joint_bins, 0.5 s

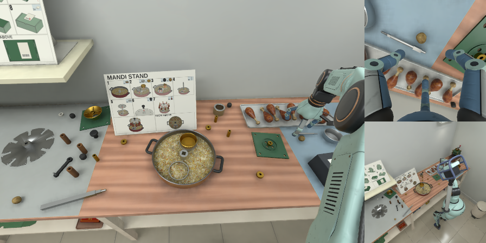R joints 31 46 64 4 58 -118, 548 -338 66, 6 -5 -100, 8 100 -4, 92, tips 0 -54 146, 47 27 146, -47 27 146. Torso joints 268. Base. Head -1 48. Camera 54 207 656, 67 -1 -74, -2 -100 0

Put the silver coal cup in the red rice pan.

128 129 126 128 129 128 167 128 128 128 128 128 128 128 128 128 128 153 92 133 128 128
